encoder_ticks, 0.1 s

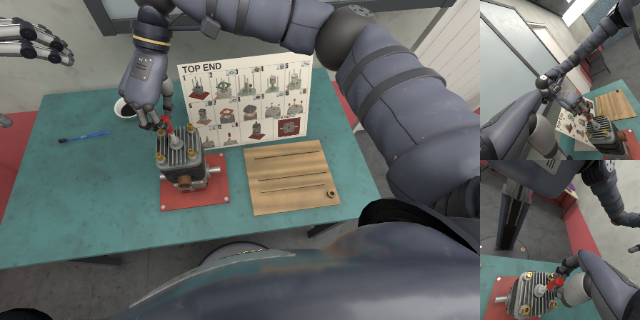R joints 80 12 -76 82 114 -88 -71, 433 55 344, 0 1 -100, -79 61 0, 11, tips 14 33 124, 23 58 126, 5 60 125, -10 43 56, -22 42 51. L joints 43 71 -20 119 124 -65 -35, 420 201 481, 11 -41 -90, -23 87 -43, 96, tips 15 23 117, 21 -116 117, 4 -117 119, -12 -118 115, -28 -114 94. Torso joints 768. Base. Head -16 63. Camera 111 -17 731, 43 -12 -89, -27 -96 0
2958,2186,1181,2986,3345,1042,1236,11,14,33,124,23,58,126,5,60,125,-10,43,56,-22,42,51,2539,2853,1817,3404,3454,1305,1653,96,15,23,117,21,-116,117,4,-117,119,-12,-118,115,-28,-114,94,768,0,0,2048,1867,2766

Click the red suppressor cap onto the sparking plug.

2955,2182,1181,2972,3352,1035,1230,0,18,59,113,20,42,120,6,48,120,-10,42,56,-21,42,51,2540,2853,1816,3404,3453,1305,1653,96,16,23,117,21,-116,117,4,-117,119,-12,-118,115,-29,-115,95,768,0,0,2048,1867,2766
